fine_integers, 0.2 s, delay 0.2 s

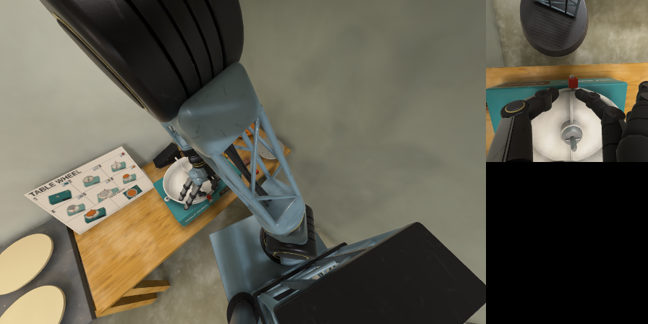R 398 186 914, -19 1 -98, -25 97 6, 30, tips 0 -27 175, 30 125 157, 0 26 178, -30 124 157. Camera 7 174 1627, 54 -23 -81, -40 -92 0
39758,18638,91383,3869,-29323,-568,2957,0,-2734,17547,3034,12459,15699,0,2553,17822,-3034,12418,15708

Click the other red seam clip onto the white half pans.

46094,14965,92599,311,-31031,-552,3004,0,-2791,17514,3034,12479,15745,0,2600,17766,-3034,12367,15733
